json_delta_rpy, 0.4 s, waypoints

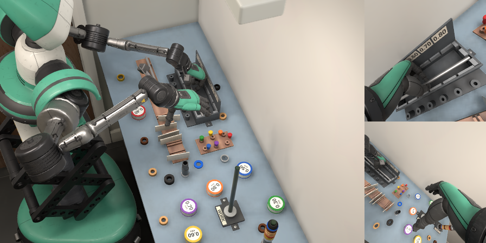R 345 -393 364, 0 0 -100, 100 0 0, 96, tips 15 -12 123, 21 106 124, 4 106 125, -13 107 122, -28 104 102. L 549 -82 39, -19 3 -98, -97 17 19, 0, tips 15 -36 125, 16 -57 126, 6 -44 66, -10 -42 59, -22 -40 54. Base. Camera -88 -1178 1540, 28 52 -80, 88 -48 0

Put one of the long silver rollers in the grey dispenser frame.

{"right": {"position": {"x": 0.0, "y": 0.1, "z": 0.0}}, "left": {"position": {"x": -0.8, "y": 0.4, "z": -9.4}, "thumb": {"thumb_x": 0.1, "thumb_y": -6.2, "thumb_z": -2.0}, "index": {"index_x": 1.0, "index_y": 6.2, "index_z": -2.1}, "middle": {"middle_x": -0.1, "middle_y": 0.1, "middle_z": -0.2}, "ring": {"ring_x": -0.2, "ring_y": -0.3, "ring_z": 0.0}, "little": {"little_x": 0.4, "little_y": 0.0, "little_z": -0.1}}}
